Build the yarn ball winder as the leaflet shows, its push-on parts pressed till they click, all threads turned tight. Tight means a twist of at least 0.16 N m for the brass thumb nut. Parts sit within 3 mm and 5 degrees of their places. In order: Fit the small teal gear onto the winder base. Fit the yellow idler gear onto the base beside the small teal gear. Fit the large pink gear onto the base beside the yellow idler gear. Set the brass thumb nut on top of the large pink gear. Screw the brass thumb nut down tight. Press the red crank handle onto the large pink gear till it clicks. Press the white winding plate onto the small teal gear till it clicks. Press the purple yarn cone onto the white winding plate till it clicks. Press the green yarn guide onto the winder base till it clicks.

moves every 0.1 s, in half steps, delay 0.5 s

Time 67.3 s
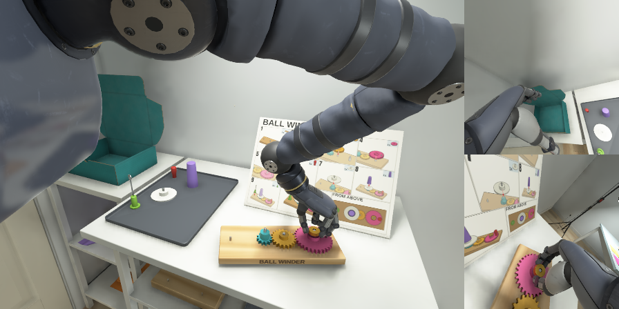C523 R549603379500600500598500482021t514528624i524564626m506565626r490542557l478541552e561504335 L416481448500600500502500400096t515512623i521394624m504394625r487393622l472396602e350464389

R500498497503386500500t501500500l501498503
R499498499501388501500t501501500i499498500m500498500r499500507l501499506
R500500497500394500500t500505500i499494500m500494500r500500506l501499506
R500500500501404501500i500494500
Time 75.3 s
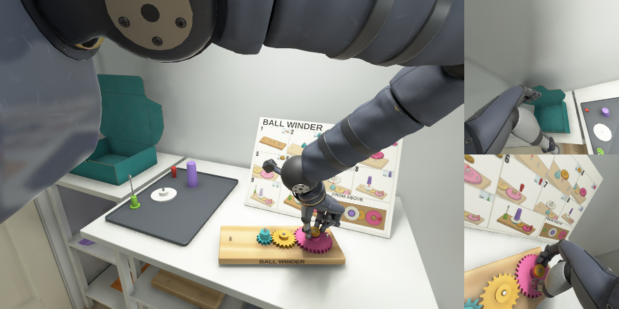C523 R549603379500600500565500576032t514523625i524570626m506570625r490541564l478539557e566492321 L416481448500600500503500400096t515512623i521394624m504394625r487393622l472396602e350464389

Rt501512497i499494498m500496498r500500497l501500497
Rt500510497
R500498500500506500500t500507498i499495499r500500497l501500497
R499498501501534501500r500500497l501500498
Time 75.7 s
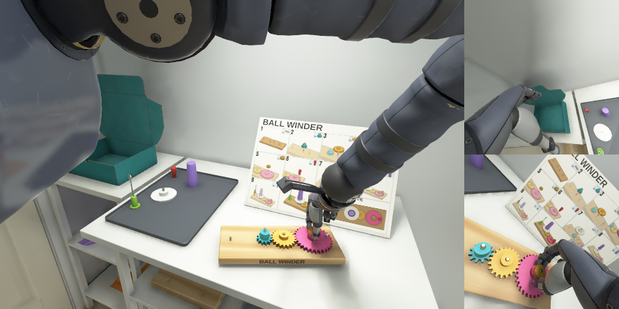C523 R549603379500600500510500600023t515527625i524564626m506565626r490540566l478539560e566487318 L416481448500600500503500400096t515512623i521394624m504394625r487393622l472396602e350464389

R499498501501566501500l500500498
R500498500500584500500r500500497l500500498
R500500500499598499500t502509498l500500498
R500500500499610499500t502511498i499495498r500501497l500501498
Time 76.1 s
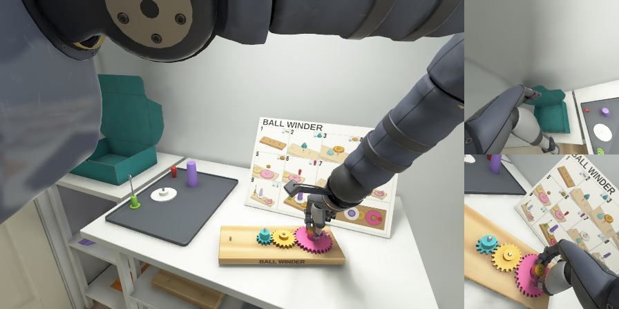C523 R549603379500600500503500600021t515529624i524564626m506565625r490540564l479539557e566487318 L416481448500600500503500400096t515512623i521394624m504394625r487393622l472396602e350464389

R500498500499612499500t502512497i499494498m500495498l500501498e490548548
R500500500499612499500r500501498
R501500501500612500500t502510497r500501498l500501499
R499498501500594500500t502507499i499496499m500497499r500501499
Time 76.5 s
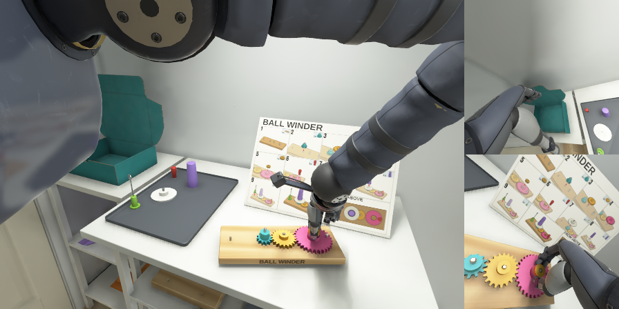C523 R549603379499600501544500590021t514528624i524563626m507565625r490540560l479539555e566490319 L416481448500600500503500400096t515512623i521394624m504394625r487393622l472396602e350464389

R497498500497554500500t500501500i500499500m500499500r500500501l500500501
Rt500499500i500502500m500501500l500499501
R499500499500500500500t500497500i500503500m500502500
R500500500500478500500t500496500i500504500m500503500
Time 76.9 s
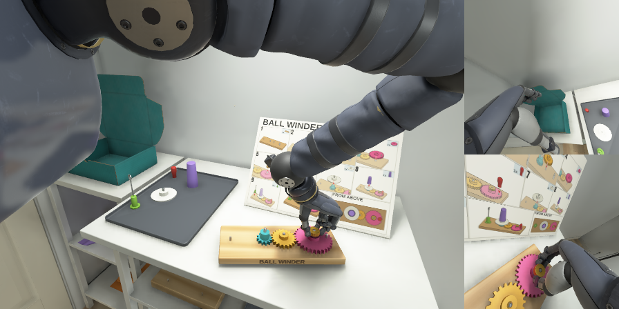C523 R549604379500600501596500527021t514529624i524563625m507565625r490541558l478540552e563500329 L416481448500600500502500400096t515512623i521394624m504394625r487393622l472396602e350464389

R501500499500436500500m500503500
R501500499500402500500m500503500
R500498500501390501500t501499500i500502500m500501500r500499503l501500502
R499498499501386501500i499501500r500498503l501500503
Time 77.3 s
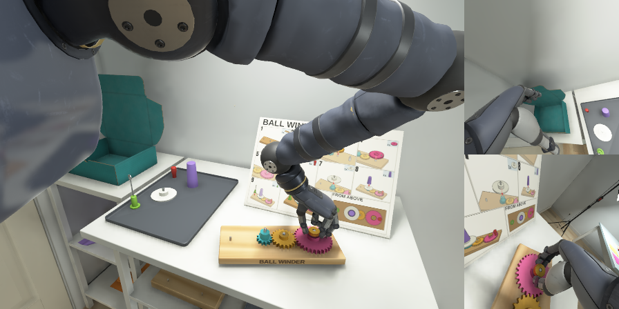C523 R549603379500600500598500481023t514528624i524565626m507566626r490541558l478541552e561506334 L416481448500600500502500400096t515512623i521394624m504394625r487393622l472396602e350464389

R500498497501386499500t501500500r500499505l500499503
R499498499503392500500t501505500i499494500m499494500r500500506l500499505
R499500499501402501500t500505500i500494500
R501500499500412500500t500505500i500494499m500494499
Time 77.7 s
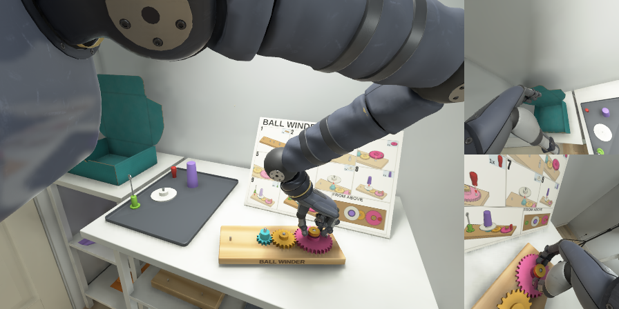C523 R549604379500600500597500524030t514524624i524569626m507570626r490541558l478540553e563501329 L416481448500600500503500400096t515512623i521394624m504394625r487393622l472396602e350464389

R503500497500438500500t500501499i500498499m500499499
R501500499499474501500t500505498i500498499m500498498r500500499l501500500
R500498500500516500500t500509498i499495499m500496499r500500497l501500497
R499498501501556501500t500509498m500495499
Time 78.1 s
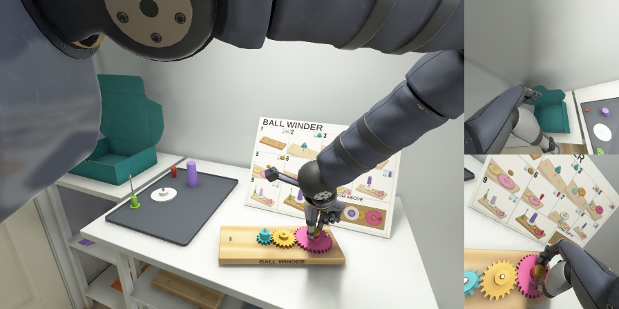C523 R549603379500600500547499588029t515525624i524568626m507569626r490539564l478539557e566490320 L416481448500600500503500400096t515512623i521394624m504394625r487393622l472396602e350464389

R499498501500578500500t500507499i499496499m500497499r500500497
R500500500499594499500m500497499r500500497l501500498
R500500500500606500500t502509498m500496498r500500497l501501498
R500500500500610500500t503510498i499495499r500500497l500500498e491548541
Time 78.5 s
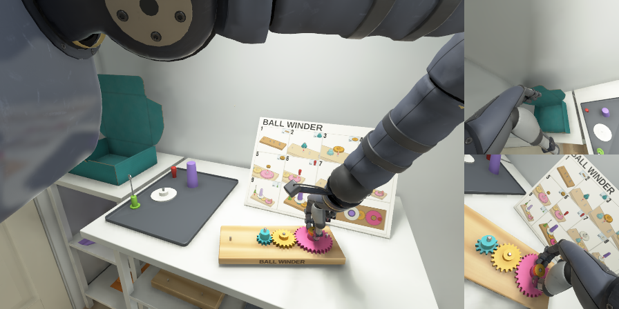C523 R549604379500600500503500600023t516527624i524565625m506565625r490540566l479539559e566487318 L416481448500600500503500400096t515512623i521394624m504394625r487393622l472396602e350464389

R500500500499612499500t503511497m500495498r500500497l500500498
R499500501499612499500l500500498
R497500500497608500500t502508498i499496499m500496499
R499500499497572500500t502503500i500499500m500498500r500501500l500500501e486528535
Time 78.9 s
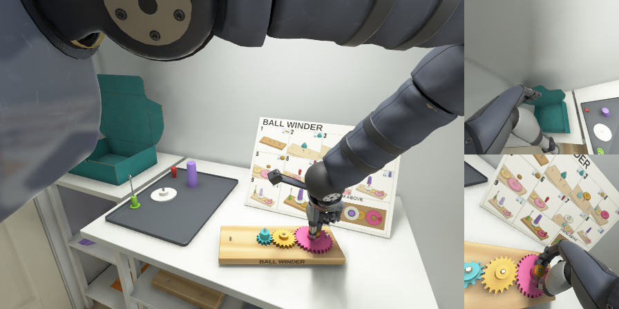C523 R549603379499600501563500578021t514528624i524563625m506564625r490540562l479539556e565494322 L416481448500600500503500400096t515512623i521394624m504394625r487393622l472396602e350464389

R499500499500530500500t503499501i500501500m500499500r500500501
R499498501500506500500t503497500i500502499m500501499
R499498501500496500500t502497500i499503500m500503499
R499488501500492500500
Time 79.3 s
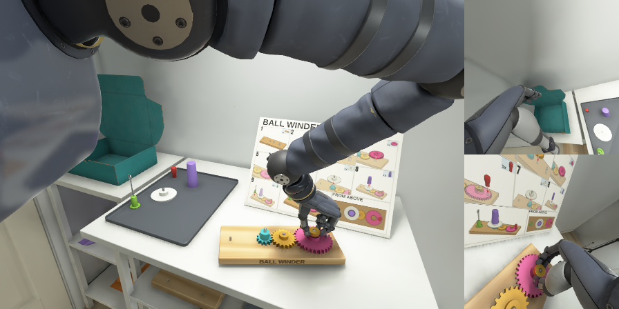C523 R549604379500600501600500505021t512528624i524563625m507565625r491540559l479540553e562505332 L416481448500600500503500400096t515512623i521394624m504394625r487393622l472396602e350464389

R500476500500484500500t501504500i500497500m499500500r499501507l500500506
R500476497500456500500t501505500i500494499m499500500
R502484493500426500500t501505500i500494499l500500504
R502492493500410500500t500504500i500495500m500501500r500500501
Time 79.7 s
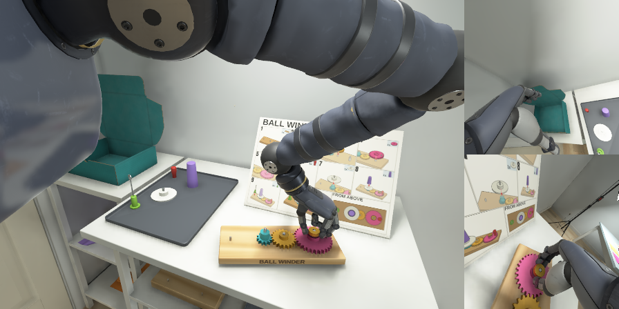C523 R549603379500600500598500482024t513526624i524565626m507566626r491540559l479540554e561506334 L416481448500600500502500400096t515512623i521394624m504394625r487393622l472396602e350464389

R503496497500408500500t500504500
R501500499501408501500i500498500
R501500501501406501500t501500500
R501500501500406500500t501504499i500498500m500497500r500500499l501500499
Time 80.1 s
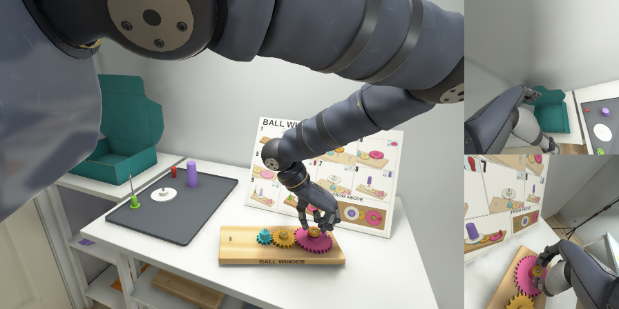C523 R549599379500600500600500507022t515529624i523563625m506568625r490540566l478539559e564499328 L416481448500600500503500400096t515512623i521394624m504394625r487393622l472396602e350464389

R501500501501412501500t500502500i500499500m500494500r500500501l501500500
R501500499501444501500t499500500i500501500m501500500r500500501
R503500497500480500500t500504499i500498499m500499499r500500499l500500499
Rt500500501i500501500m500495500r500500499l500499500
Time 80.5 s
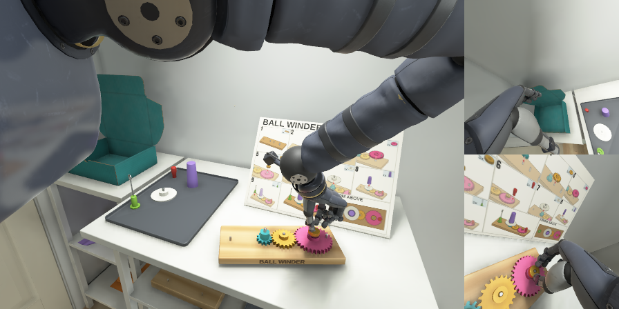C523 R549599379500600500571500570016t515533624i523559625m506569625r490540566l478539560e566489319 L416481448500600500503500400096t515512623i521394624m504394625r487393622l472396602e350464389

Rt500500501i500500501m500496501r500501500l500500501
Ri500501501m500496501r500500501l500500501
Rt500502500i500499500m500499500
Rt500500499i500500499m500497500
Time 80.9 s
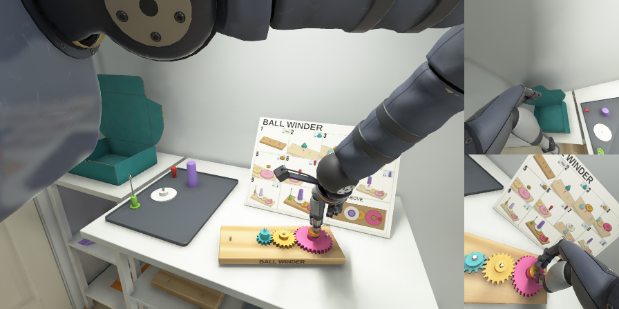C523 R549599379500600500527500596013t515534624i523559625m507566625r490540566l479539559e566484316 L416481448500600500503500400096t515512623i521394624m504394625r487393622l472396602e350464389

R499510501
R497520500t500499500i500501500m500498500
R499526499
R499534496i500502501
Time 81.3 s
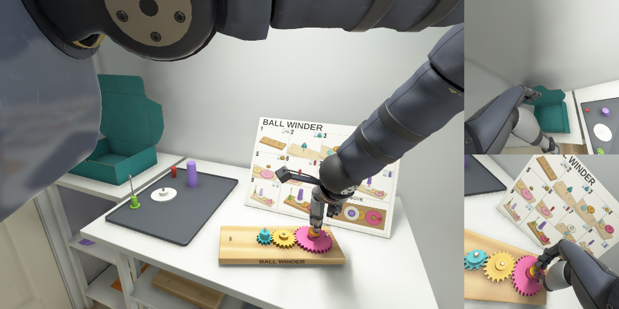C523 R550599379500600500527500596010t515535625i524559626m506561626r490540566l479539560e566484316 L416481448500600500503500400096t515512623i521394624m504394625r487393622l472396602e350464389

R499544493t501509497i500499500m500498499r500500498l500500498
R499554493t502516495i499497499m500495498r500500497l501500497
R500558494t502517494i499496499r500500497
Rt503521492i499494498m499494497r500500497l501501497
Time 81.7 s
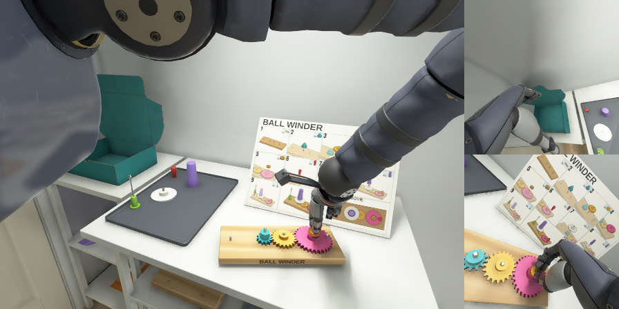C523 R550600379501600501527499596008t515534625i523556624m506557624r490540566l479539560e566486317 L415481448500600500502500400096t515512623i521394624m504394625r487393622l472396602e350464389

Rt504523491i499492498m499495498r500500497
R510510507499500501500r500500497l500500498 L517504512
Rr500500497l500500498 L517504512
Rl500500498
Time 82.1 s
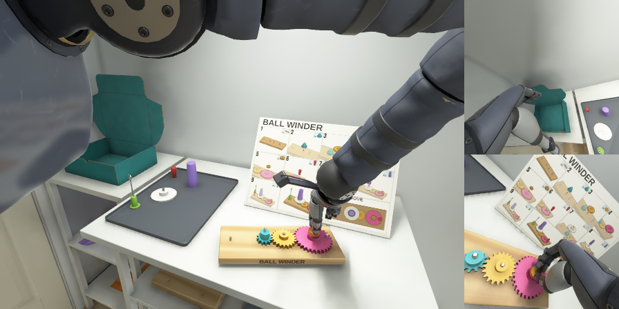C523 R549601379501600503527497596006t514534624i522557623m506552623r490540564l479539557e566487318 L414480446501600500502500400096t515512623i521394624m504394625r487393622l472396602e350464389

R505508509r500501497l500501498
Rl500501498
R502506509
R503504506r500501499l500501499
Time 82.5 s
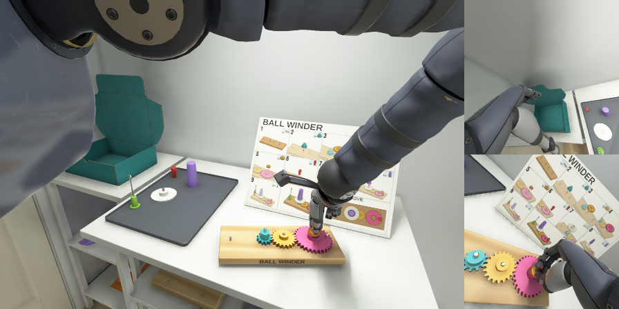C523 R550601379500600502528498596000t515538623i522552622m505548621r490540561l479540555e566487317 L415481447500600500503500400096t515512623i521394624m504394625r487393622l472396602e350464389

R503504503l500501499
R501502501r499501499
R500500500r499501499
Rt501511496i501500500m501502501
